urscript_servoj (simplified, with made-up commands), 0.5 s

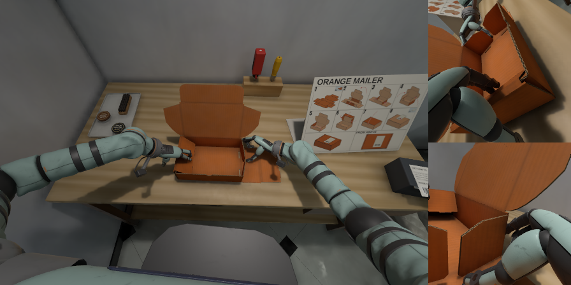R joints 30 23 -30 58 132 -56 -44, 489 -76 25, -15 72 -68, 75 53 40, 50, tips 22 -3 104, 13 82 106, 5 37 62. L joints 32 58 -55 108 77 -46 -13, 403 178 51, 10 3 -99, -35 94 -1, 81, tips 12 11 103, 18 -89 104, 4 -88 105. Torso joints 287. Base. Head 5 52. Camera 105 7 653, 55 6 -84, 9 -100 -1
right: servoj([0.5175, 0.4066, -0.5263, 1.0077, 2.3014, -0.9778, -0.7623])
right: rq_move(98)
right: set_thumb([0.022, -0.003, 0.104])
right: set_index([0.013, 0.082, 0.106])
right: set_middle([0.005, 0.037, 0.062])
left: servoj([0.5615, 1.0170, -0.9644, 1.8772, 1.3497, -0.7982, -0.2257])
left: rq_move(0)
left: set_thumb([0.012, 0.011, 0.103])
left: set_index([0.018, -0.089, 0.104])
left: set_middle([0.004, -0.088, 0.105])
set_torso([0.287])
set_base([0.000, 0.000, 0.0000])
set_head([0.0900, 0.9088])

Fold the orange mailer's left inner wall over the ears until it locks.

right: servoj([0.5160, 0.3836, -0.5083, 0.9700, 2.3143, -1.0052, -0.8229])
right: rq_move(146)
right: set_thumb([-0.009, -0.002, 0.099])
right: set_index([0.016, 0.075, 0.107])
right: set_middle([0.005, 0.036, 0.063])
left: servoj([0.6695, 0.9910, -1.0053, 1.6999, 1.7771, -0.8848, -0.7720])
left: set_index([0.018, -0.089, 0.105])
left: set_middle([0.003, -0.087, 0.106])
set_base([0.000, 0.000, -0.0005])
set_head([0.0874, 0.9064])
